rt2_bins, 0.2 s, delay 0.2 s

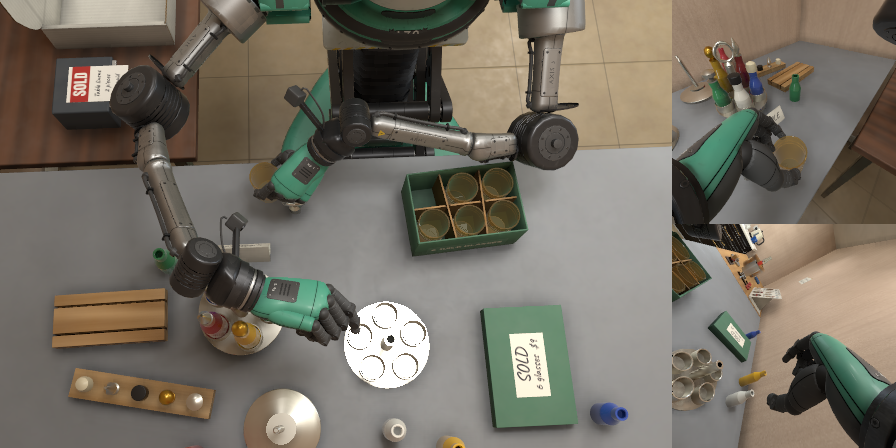R 644 -150 252, 47 41 -78, -4 90 44, 36, tips 15 12 125, 15 81 126, 6 43 74, -10 40 66, -22 39 59. L 343 -255 87, -27 -48 -84, -87 50 -1, 33, tips 15 -13 124, 15 -78 126, 6 -43 72, -10 -40 64, -21 -39 58. Base. Camera 758 -156 1182, -28 2 -96, 4 100 1

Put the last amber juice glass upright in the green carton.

0 128 128 128 128 128 128 160 128 128 128 128 128 128 128 128 128 128 128 128 128 128 128 128 128 130 128 128 128 208 128 128 128 128 128 128 128 128 126 128 128 126 128 128 127 128 128 128
